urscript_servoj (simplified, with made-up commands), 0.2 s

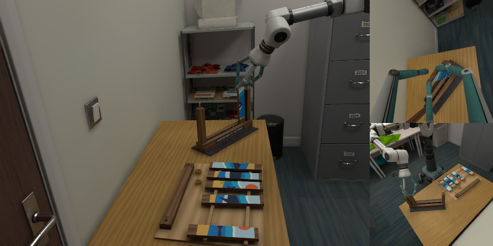R joints 66 103 -72 98 -115 55 55, 466 -719 216, 42 -44 -79, -53 59 -61, 30, tips 0 -15 196, 22 6 198, -25 6 199. Torso joints 317. Base. Camera 679 574 595, 3 -92 -38, -100 0 -8
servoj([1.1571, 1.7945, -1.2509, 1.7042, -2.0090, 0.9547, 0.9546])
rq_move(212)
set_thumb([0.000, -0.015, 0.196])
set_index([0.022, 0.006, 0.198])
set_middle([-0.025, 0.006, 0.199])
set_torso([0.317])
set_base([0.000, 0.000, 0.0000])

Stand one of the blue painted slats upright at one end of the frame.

servoj([1.1509, 1.8101, -1.2670, 1.7284, -2.0135, 0.9276, 0.9719])
rq_move(234)
set_index([0.007, 0.004, 0.194])
set_middle([-0.007, 0.004, 0.194])
set_base([0.000, 0.000, -0.0001])
